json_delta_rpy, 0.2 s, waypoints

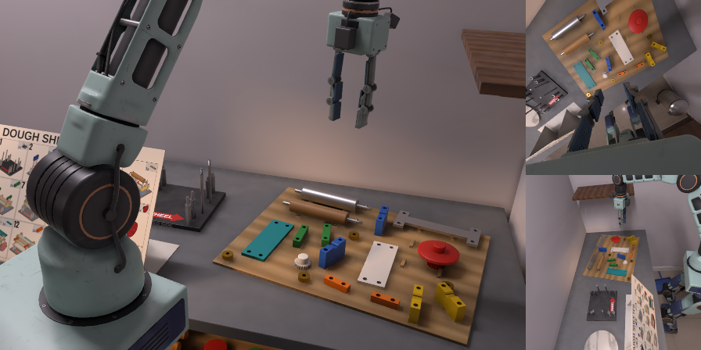R 543 -170 1175, -1 1 -100, -21 -98 -1, 47. Base. Camera -392 -474 1509, 80 41 -44, 47 -88 2

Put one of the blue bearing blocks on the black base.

{"arm": {"position": {"x": 13.3, "y": 5.0, "z": -53.0}, "rotation": {"roll": -0.2, "pitch": -0.5, "yaw": -1.0}, "grip": 0.32}, "base": {"forward": -0.2, "left": 0.2, "turn_left": 0.0}}
